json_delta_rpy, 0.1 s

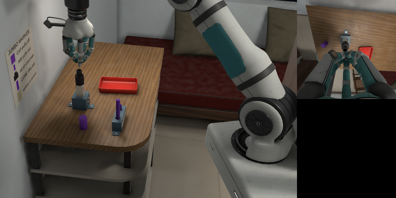R 491 -500 199, 1 -1 -100, -92 -38 0, 4, tips 0 -11 146, 10 -4 147, 6 8 147, -6 7 147, -10 -3 147. Camera 522 640 813, -20 -80 -57, -98 21 5

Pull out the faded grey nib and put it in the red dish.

{"arm": {"position": {"x": -11.5, "y": -8.4, "z": -9.7}, "rotation": {"roll": -1.4, "pitch": -1.2, "yaw": -1.1}, "grip": 0.00}}
